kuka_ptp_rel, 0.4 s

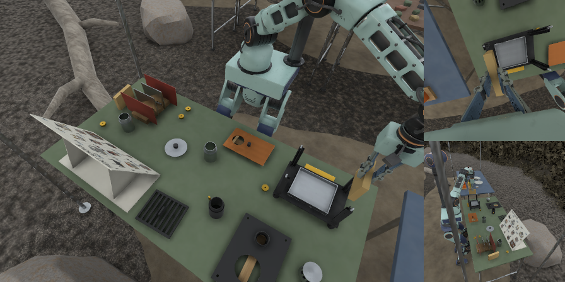R joints -50 45 18 69 -13 69 68, 333 526 263, -1 -1 -100, 0 -100 1, 19. Torso joints 356. Base. Camera 862 321 866, -50 -33 -80, -54 84 0

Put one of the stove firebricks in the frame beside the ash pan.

PTP_REL {A1 0.18, A2 -0.11, A3 -0.08, A4 1.32, A5 -0.08, A6 -1.67, A7 0.06}
GRIP(9.1)
